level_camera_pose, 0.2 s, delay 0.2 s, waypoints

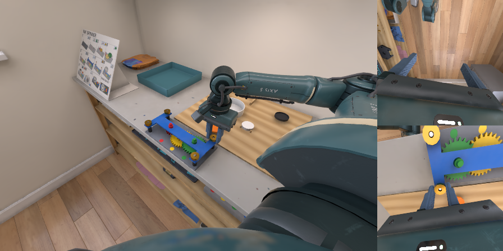R 87 392 379, 0 100 0, -80 0 60, 27. L -370 306 -31, 0 100 0, -81 0 -59, 110. Base. Head -36 42. Camera 456, 0 67 75, 100 0 0
R522598345500600500420500560027 L407576242500600500419500441110 B500500500 E500500

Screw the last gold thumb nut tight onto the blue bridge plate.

R522598345500600500434500575014
